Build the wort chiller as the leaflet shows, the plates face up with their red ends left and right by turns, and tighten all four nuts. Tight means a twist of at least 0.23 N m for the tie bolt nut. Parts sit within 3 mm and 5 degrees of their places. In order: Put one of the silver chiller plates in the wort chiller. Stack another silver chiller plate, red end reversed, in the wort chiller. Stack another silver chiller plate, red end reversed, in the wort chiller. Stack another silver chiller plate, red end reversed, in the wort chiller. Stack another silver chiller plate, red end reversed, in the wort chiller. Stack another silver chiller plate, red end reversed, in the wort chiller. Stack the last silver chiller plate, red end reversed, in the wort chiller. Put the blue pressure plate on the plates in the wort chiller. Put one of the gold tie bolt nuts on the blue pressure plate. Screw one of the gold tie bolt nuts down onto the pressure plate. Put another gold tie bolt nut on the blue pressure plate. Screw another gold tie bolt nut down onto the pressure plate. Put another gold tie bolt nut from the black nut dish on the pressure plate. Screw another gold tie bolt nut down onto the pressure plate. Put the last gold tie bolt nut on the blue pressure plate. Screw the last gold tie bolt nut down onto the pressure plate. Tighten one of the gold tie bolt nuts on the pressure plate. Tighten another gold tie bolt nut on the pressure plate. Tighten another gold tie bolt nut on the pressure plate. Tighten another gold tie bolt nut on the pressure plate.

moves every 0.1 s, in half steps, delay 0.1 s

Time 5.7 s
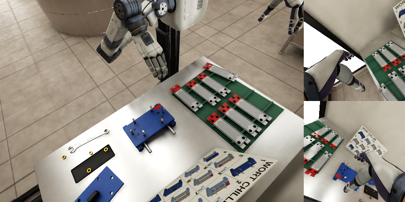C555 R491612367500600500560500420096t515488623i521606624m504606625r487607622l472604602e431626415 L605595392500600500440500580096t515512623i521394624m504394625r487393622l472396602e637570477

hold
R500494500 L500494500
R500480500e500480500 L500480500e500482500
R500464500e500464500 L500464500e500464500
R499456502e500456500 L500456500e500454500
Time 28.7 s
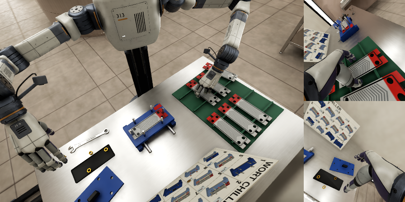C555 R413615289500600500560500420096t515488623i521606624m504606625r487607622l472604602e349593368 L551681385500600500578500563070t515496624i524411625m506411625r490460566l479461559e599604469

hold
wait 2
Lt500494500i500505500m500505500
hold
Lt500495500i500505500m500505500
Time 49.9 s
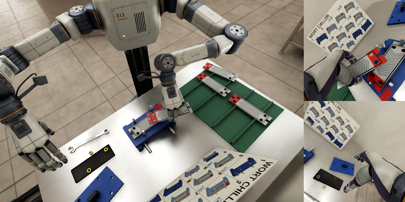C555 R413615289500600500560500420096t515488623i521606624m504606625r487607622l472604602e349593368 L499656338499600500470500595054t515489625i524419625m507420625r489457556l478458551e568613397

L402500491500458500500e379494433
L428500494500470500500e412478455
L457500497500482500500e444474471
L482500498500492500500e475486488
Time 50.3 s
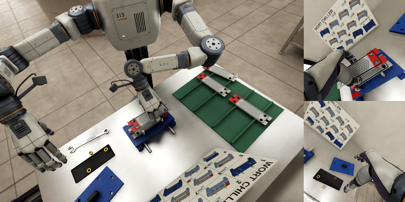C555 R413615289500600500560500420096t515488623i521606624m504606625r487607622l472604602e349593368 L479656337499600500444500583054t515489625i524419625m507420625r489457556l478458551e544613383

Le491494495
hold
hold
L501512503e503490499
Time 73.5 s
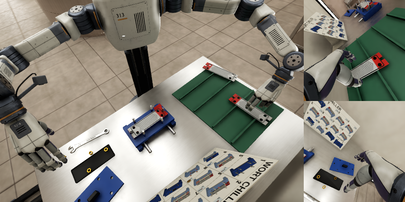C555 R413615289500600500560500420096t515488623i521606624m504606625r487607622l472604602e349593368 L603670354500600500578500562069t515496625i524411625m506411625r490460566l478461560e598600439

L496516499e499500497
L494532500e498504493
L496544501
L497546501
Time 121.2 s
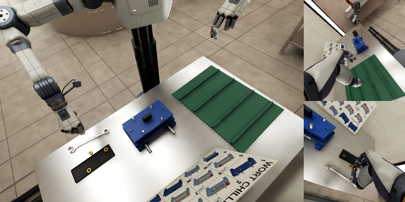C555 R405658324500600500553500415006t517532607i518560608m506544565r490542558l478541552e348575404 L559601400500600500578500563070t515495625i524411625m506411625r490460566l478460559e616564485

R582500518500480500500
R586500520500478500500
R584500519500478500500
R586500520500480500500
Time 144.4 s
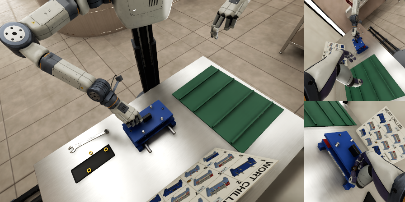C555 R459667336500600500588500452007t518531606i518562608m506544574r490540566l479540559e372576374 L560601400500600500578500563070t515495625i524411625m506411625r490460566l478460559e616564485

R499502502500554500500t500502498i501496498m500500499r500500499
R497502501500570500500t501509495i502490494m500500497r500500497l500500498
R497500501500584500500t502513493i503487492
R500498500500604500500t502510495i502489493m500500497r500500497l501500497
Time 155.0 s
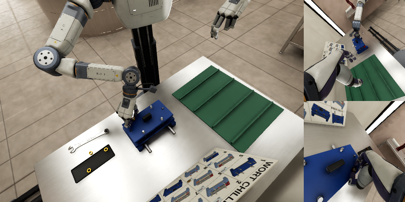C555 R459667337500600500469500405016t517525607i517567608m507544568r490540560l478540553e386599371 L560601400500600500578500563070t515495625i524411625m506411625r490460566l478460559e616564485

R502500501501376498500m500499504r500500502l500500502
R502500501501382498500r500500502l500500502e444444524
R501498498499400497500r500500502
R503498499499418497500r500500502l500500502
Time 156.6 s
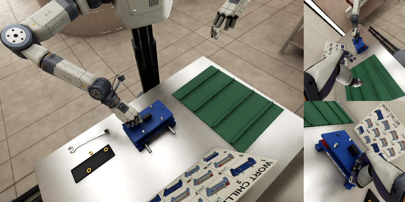C555 R459668336500600500584501445006t517532607i518562608m507543574r490540566l478540559e371579375 L560601400500600500578500563070t515495625i524411625m506411625r490460566l478460559e616565485

R498500499500582500500t502511494i503489493m500500497r500500497l501500498
R498500499498598499500t502513493i503485491m500500497
R500498500498612499500t501511494i502487492m500500497r500500497l501500497
R500498500498620499500t501512495i502487493m500500497r500500497e571556470
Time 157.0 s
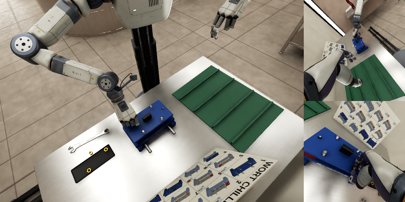C555 R459668337500600501544501410004t518533606i519560607m507543572r490540563l479540558e372590377 L560601400500600500578500563070t515495625i524411625m506411625r490460566l478460559e616564485

R500498500499624502500t500510496i502488494m500500497l500500498
R500498500499624502500t500509496i501490495m500500497r500500497l500500498e598546463
R503500499499624502500t501508496i500491495m500500497l500500498
R500500500501624503500t501506497i501493496m500500497r500501497l500501498e599546481
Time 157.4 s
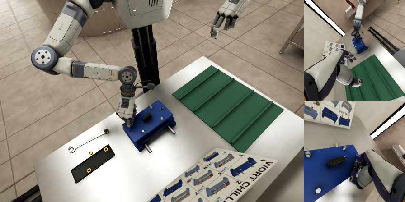C555 R459668337501600500462501408004t517533606i518559608m507543568r491540560l479540555e387601371 L560601400500600500578500563070t515495625i524411625m506411625r490460566l478460559e616565485

R500500500502616501500t501505498i501494497m500500497l500501498e585538490
R500500500501574503500t501504498i501495497r499501498l500501498
R498500499501530503500t501503498m500501498r499501499
Ri501496497l500501499
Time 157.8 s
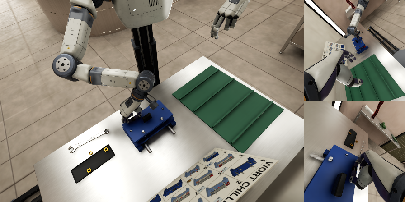C555 R459668338501600499409500458004t517533607i518559608m507544564r490541557l479541552e403609369 L560601400500600500578500563070t515495625i524411625m506411625r490460566l478460559e616564485

Rr500502500
Rt502502499m500500501
R499498497502498501500t501501499i500498499r500501500
R499496497502492501500t499500500i500500501m500500499r500499500
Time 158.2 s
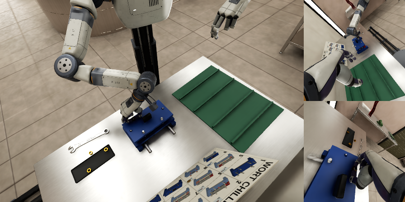C555 R459668338500600499408500460005t517532606i518560608m507544564r490543557l478542551e404609369 L560601400500600500578500563070t515495625i524411625m506411625r490460566l478460559e616564485

R497496497500464500500t500498500i500502500m500500499
R497496495500420500500t500495501i500504500e444462499
R497498495500388500500t500494500i499507499m500499503r500499502l500499502
R499498497502374501500t500495500m500499506r500497503l500498504
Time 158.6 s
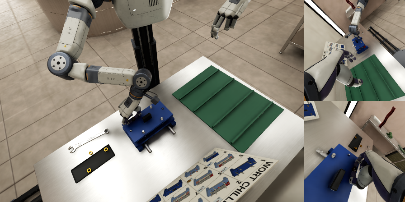C555 R459667337500600499428500430010t517529607i518563608m507544563r490542557l478542551e399606369 L560601400500600500578500563070t515495625i524411625m506411625r490460566l478460559e616564485

R498500499502372501500t500498499i499503499m500500506r500499506l500499503e402440523
R500500500500372500500t501501500m500500506r500500504l501499505
R502500501500372500500m500500505r500500503
R501498503501376498500t500502500m500500504r500500502l501499504e434442529
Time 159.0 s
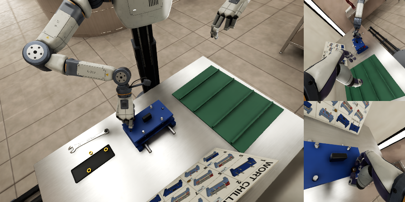C555 R459667336499600500508500400015t517526607i517567607m507543571r490540562l479540557e380595373 L560601400500600500578500563070t515495625i524411625m506411625r490460566l478460559e616564485

R500498500501386498500r500500502l500500502
R501498498501408498500r500500502
R503500499501422498500r500500502
R502498501501430498500e514438477
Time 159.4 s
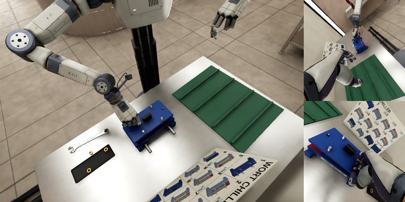C555 R459667337499600501572502431013t517528607i517567607m507544574r490540565l479539559e371584376 L560601400500600500578500563070t515495625i524411625m506411625r490460566l478460559e616564485

R501498498499452497500
R500496494499478497500
hold
hold
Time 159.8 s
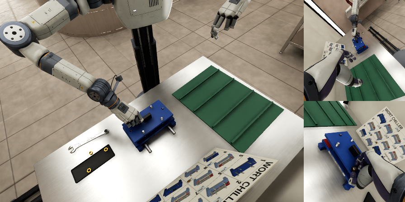C555 R459667336500600500589500454013t517528607i517567607m507544574r490540566l479539559e373576373 L560601400500600500578500563070t515495625i524411625m506411625r490460566l478460559e616565485

hold
R500502500500502500500t501504500i501495500
R502504501500504500500
R500504500500506500500t500504500i500495501
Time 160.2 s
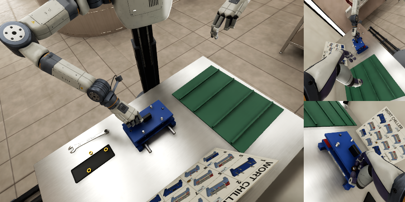C555 R459667336500600500588500453010t517529607i518564608m507544574r490540566l479539559e373575373 L560601400500600500578500563070t515495625i524411625m506411625r490460566l478460559e616565485

R499502502500514500500i500496501
R499500502500536500500t500499499i500499499
R497502501500560500500t501506496i502493495m500500498r500501498l500500498
R498500499500574500500t502513493i503487492m500500497r500500497
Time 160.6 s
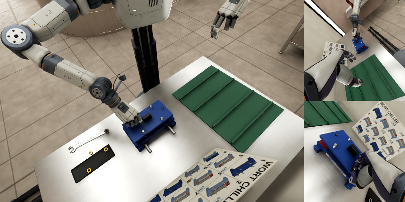C555 R459668337500600501579501439007t517531606i518562608m507544574r490540566l479539559e371579375 L560601400500600500578500563070t515495625i524411625m506411625r490460566l478460559e616565485

R498500499500590500500i503486492m500500497r500500497l501500497
R499500502500608500500t501514493i502485492m500500497r500500497e538554487
R499500502498620499500t501513494i501486493m500500497r500500497l501501498
R502500501497626501500t501512494m500500497r500500497l500500498e583556466
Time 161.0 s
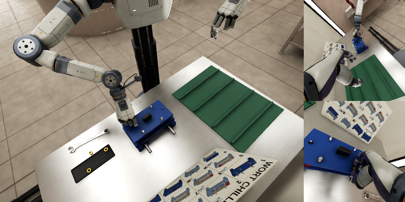C555 R459668337501600501524501403005t518533606i520561608m507544570r490540562l479540556e373590376 L559601400500600500578500563070t515495625i524411625m506411625r490460566l478460559e616565485

R502500501499626502500t500511494i500488493m500500497r500500497l500500498
R503500499502626501500t500510495i498489494m500500497l500500498e602556472
R502502501502626501500t500509496i499491495m500500497r500501497l500501498
R500500500501626503500t501507497i502492496m500500497l500501498e594550488
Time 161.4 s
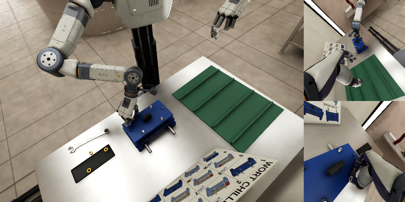C555 R459668337501600500440501420005t518532606i518560608m507544566r491540559l479540553e390602370 L560602400500600500578500563070t515495625i524411625m506411625r490460566l478460559e616564485

R500500500501590503500i502493496m500501498l500501498
R500500500501544503500t501506497i501494496r499501499
Rt500505497m500501499l500501499
Ri500495497r499501499
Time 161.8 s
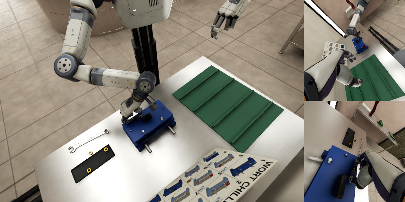C555 R459668338500600499408500460006t518532607i518560608m507545563r490541557l478541551e403609369 L560601400500600500578500563070t515495625i524411625m506411625r490460566l478460559e616564485

Rr500502499
Rt500503498i501496498r500501500
Rt500501500i500499500r500499500
Rt500498500i500501500
Rt500496500i500504500r500499500
Rt499494500i499508500m500500501r500500501l500499501
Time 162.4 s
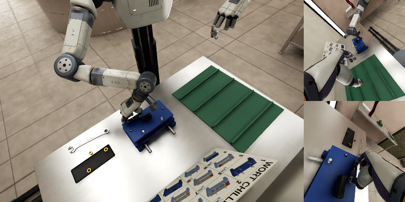C555 R459668337500600500408500460008t518531607i518561608m507545563r490541556l478542551e404609369 L560601400500600500578500563070t515495625i524411625m506411625r490460566l478460559e616564485

Rt499493500m500499505r500498503l500500503
Rt499497500i499504500m500498507r500499506l500499503
Rm500498508r500499504l501498506
Rt500502500i500501500m499500506
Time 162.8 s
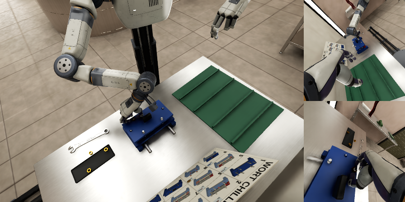C555 R459668337500600500408500460017t517524607i517568608m507543568r490540561l478541554e404609369 L560601400500600500578500563070t515495625i524411625m506411625r490460566l478460559e616564485

R500500500r500500502l500500503
R500492500m500501502r500500502l500500502e500488494
R500468500r500500502e498462480
R490448492i500499500m500500501r500500502e486434472
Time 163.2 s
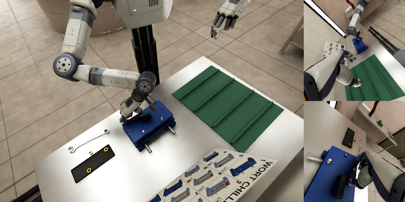C555 R459666337500600500409500460016t517526607i517569608m506544573r490540563l478540559e404608368 L560601400500600500578500563070t515495625i524411625m506411625r490460566l478460559e616564485

R460444474500494500500r500500502e457418478
R424456454500488500500l501500501e430428496
R397478441500482500500e411444515
R386500436502480501500
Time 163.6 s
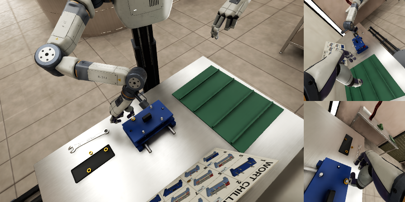C555 R449657331500600499411500455015t517526607i517568608m506544574r490540565l479539560e396594365 L560602400500600500578500563070t515495625i524411625m506411625r490460566l478460559e616564485

R386522431500480500500
R393542434500480500500r500500501
R401558441500482500500
R408568445500482500500
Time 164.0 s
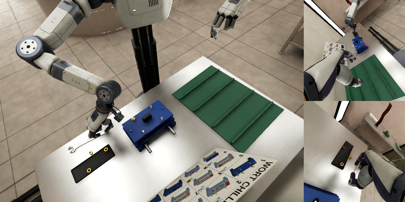C555 R426662318500600500418500442015t517526607i517568608m506544574r490540566l479539560e380589371 L560601400500600500578500563070t515495625i524411625m506411625r490460566l478460559e616564485

R414570449498484499500
R419564453498486499500
R436550463498490499500
R460532474498492499500
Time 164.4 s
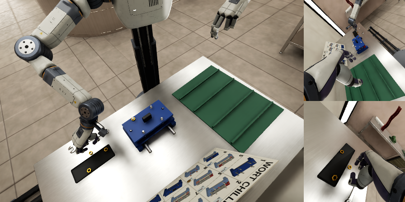C555 R409675308500600501425501434015t517526607i517568608m506544574r490540566l479539560e373591376 L560601400500600500578500563070t515495625i524411625m506411625r490460566l478460559e616564485

R483518488
hold
hold
R499500502
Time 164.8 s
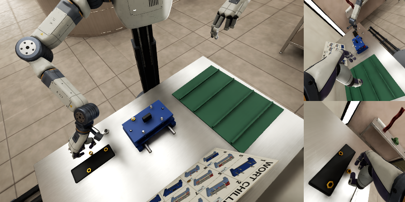C555 R405678306501600500426501432015t517526607i517568608m506544574r490540566l479539560e373592377 L560601400500600500578500563070t515495625i524411625m506411625r490460566l478460559e616564485

hold
R498514499
R498534499500502500500
R500548500500504500500
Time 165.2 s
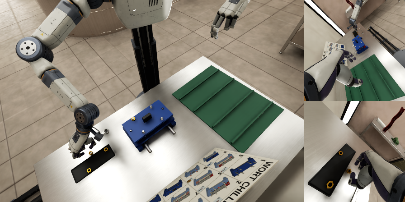C555 R405680306501600500426500432015t517526607i517568608m506544574r490540566l479539560e373593377 L560601400500600500578500563070t515495625i524411625m506411625r490460566l478460559e616564485

R501548498
R501536498
R500524500
R499512502
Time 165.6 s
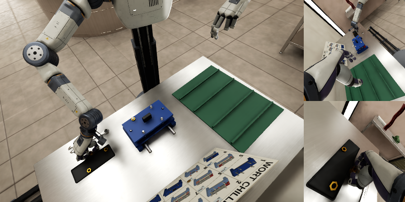C555 R405689305501600500425501434015t517526607i517568608m506544574r490540566l479539560e376598376 L560601400500600500578500563070t515495625i524411625m506411625r490460566l478460559e616564485

R499506502
hold
hold
Rt500505500i500496501
hold
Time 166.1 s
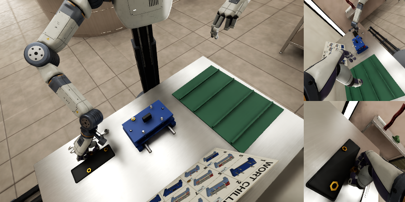C555 R405689305501600500425500434015t517526607i517567607m506544574r490540566l479539560e377598376 L560601400500600500578500563070t515495625i524411625m506411625r490460566l478460559e616564485

Ri500495501
Ri500495500
Rt500501500i501495500
Rt500498500i500499500
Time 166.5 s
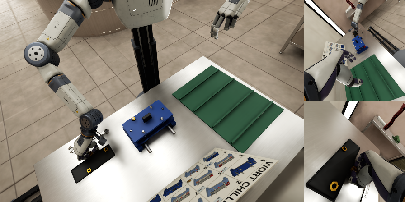C555 R405689305501600499425500434007t517531607i518562608m506543574r490540566l479539560e377598377 L560601400500600500578500563070t515495625i524411625m506411625r490460566l478460559e616564485

Rt500500499i500498499m500500499r500501499l500500499
Rt500502498m500500497r500500497l500500497
Ri500498499
Rt500503499i500497499m500500497r500500497l501500497
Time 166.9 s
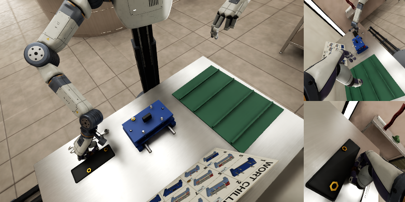C555 R405689305501600500425500434007t518531605i518561607m506544572r490540564l479539558e377598377 L560601400500600500578500563070t515495625i524411625m506411625r490460566l478460559e616564485

R500496500i500496500m500500497r500500497e502492494
R500486500m500500497r500500497l500500498
R500470500t500502500i501496499m500500497r500500497l500500498
R501456503t500503499i501495498m500500497l500500498
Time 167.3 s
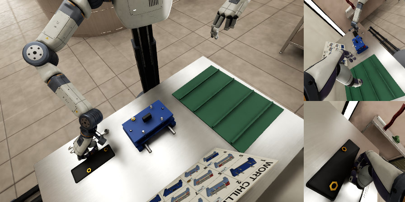C555 R405688305501600500425500434005t518532606i518561608m506544568r490540561l479540555e377597376 L560601400500600500578500563070t515495625i524411625m506411625r490460566l478460559e616564485

R522440509500486500500m500500497r500501498l500501498
R555424518500468500500
R584418527500452500500
R600424535500442500500m500501499r500501499l500501499e485466501
